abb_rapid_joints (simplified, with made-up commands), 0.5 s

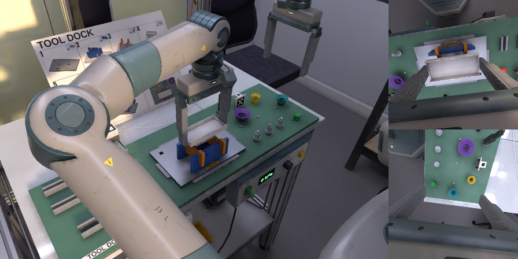R joints 146 42 -125 90 -51 97 -52, 554 -316 1050, 0 0 -100, 100 2 0, 128. L joints 124 19 -94 98 -57 92 -101, 515 20 980, 0 0 -100, -1 100 0, 118. Torso joints 462. Base. Camera 60 400 1485, 60 -46 -65, -60 -80 2
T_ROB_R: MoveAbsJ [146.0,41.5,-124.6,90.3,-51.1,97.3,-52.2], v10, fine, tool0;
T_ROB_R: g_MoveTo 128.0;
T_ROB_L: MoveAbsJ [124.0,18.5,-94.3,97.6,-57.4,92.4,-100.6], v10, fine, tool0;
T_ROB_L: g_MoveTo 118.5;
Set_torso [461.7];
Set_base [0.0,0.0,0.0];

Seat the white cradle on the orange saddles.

T_ROB_L: MoveAbsJ [123.1,18.7,-94.6,98.9,-58.3,91.3,-99.8], v30, fine, tool0;
T_ROB_L: g_MoveTo 108.5;
Set_base [-0.1,0.1,0.0];
